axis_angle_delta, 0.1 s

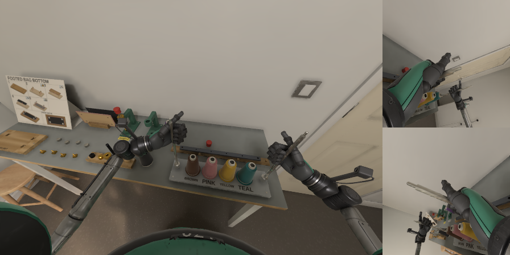R 359 -239 233, 9 97 22, 99 -7 -10, 0, tips 65 96 79, 22 47 69, 5 47 65, -12 45 61, -29 43 54. L 379 33 273, -24 -95 18, -96 26 14, 0, tips 64 -96 79, 22 -46 67, 5 -47 65, -12 -45 60, -29 -43 55. Base. Head 4 44. Camera 89 6 595, 71 5 -71, 7 -100 0

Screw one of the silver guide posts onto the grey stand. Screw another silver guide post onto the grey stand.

right position: 0.0 0.0 -0.5; rotation: -0.88 0.44 -0.17 0.1; thumb: -0.1 0.0 0.1; index: 0.1 0.1 -0.3; middle: 0.0 0.1 -0.2; ring: 0.0 0.1 -0.1; little: 0.0 0.0 0.0
left position: 0.0 0.0 0.0; rotation: 0.80 0.27 -0.54 0.2; thumb: 0.0 0.0 0.0; index: 0.0 -0.1 -0.2; middle: 0.0 -0.1 -0.3; ring: 0.0 0.0 -0.1; little: 0.0 0.0 -0.1
base: 0.0 0.0 0.0
